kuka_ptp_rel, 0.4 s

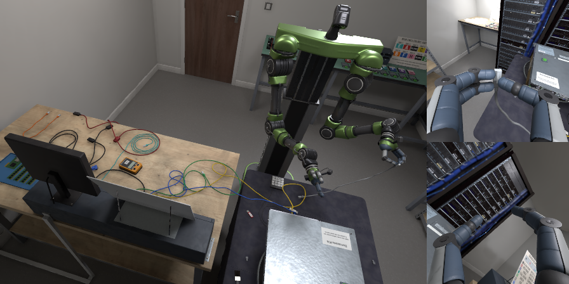R joints -30 17 96 -20 -35 45, 721 52 1229, 91 1 42, -37 -48 80, 63, tips 0 -36 146, 12 32 147, -12 57 146. L joints 61 -6 141 72 -94 59, 432 471 1203, 86 37 -35, 39 -92 0, 4, tips 0 9 127, 12 -12 130, -12 -13 130. Torso joints 704. Base. Camera 1466 -333 2107, -70 -11 -70, -24 97 8

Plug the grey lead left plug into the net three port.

R: PTP_REL {A1 0.03, A2 -0.04, A3 0.06, A4 0.07, A5 0.00, A6 -0.05}
R: GRIP(63.4)
L: PTP_REL {A1 3.92, A2 6.25, A3 -6.05, A4 2.71, A5 -2.72, A6 -0.61}
L: GRIP(0.0)
